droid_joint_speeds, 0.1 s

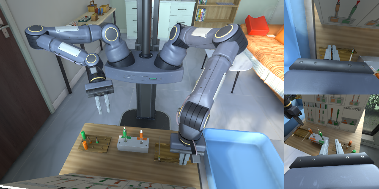R joints 56 68 66 131 28 -48 77, 498 -121 928, 76 35 -55, 42 -91 0, 22. L joints 16 68 31 64 122 -62 28, 627 198 827, 6 0 -100, -1 -100 0, 3. Torso joints 541. Base. Camera 968 84 1401, -78 -8 -62, -11 99 0

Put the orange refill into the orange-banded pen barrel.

[0.00, 0.00, 0.00, 0.00, 0.00, 0.00, 0.00, 0.80, 0.01, -0.70, -0.09, 1.06, -0.48, 0.92, 0.75, 0.95, 0.000, 0.000, 0.000, 0.00]
